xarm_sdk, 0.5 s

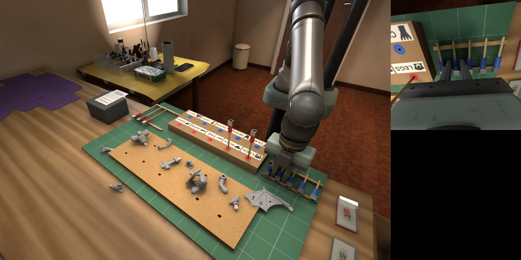R 663 124 26, 0 0 -100, 8 100 0, 20. Base. Camera 1122 138 491, -66 -44 -61, -56 83 0
arm.set_servo_cartesian([662.7, 124.4, 26.0, -179.8, -0.1, 175.2])
arm.set_gripper_position(157)
base.move(0.0, 0.0, 0.0)

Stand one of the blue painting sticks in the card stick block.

arm.set_servo_cartesian([662.6, 124.4, 31.9, -179.8, -0.1, 175.2])
arm.set_gripper_position(3)
base.move(-0.2, 0.0, 0.0)
